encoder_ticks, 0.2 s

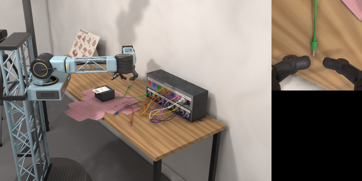R joints 6 87 82 100 -90 66 -76, 575 520 75, 0 27 -96, -98 17 5, 23, tips 0 -24 158, 30 125 157, 0 22 160, -30 124 157. Torso joints 550. Base. Camera 611 -1929 1112, 1 91 -42, 100 -1 0
2121,3041,2981,3189,1026,2797,1187,23,0,-24,158,30,125,157,0,22,160,-30,124,157,550,0,0,2048

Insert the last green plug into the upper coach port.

2120,3062,2971,3178,1017,2789,1190,23,0,-24,158,30,125,157,0,22,160,-30,125,157,552,0,0,2048
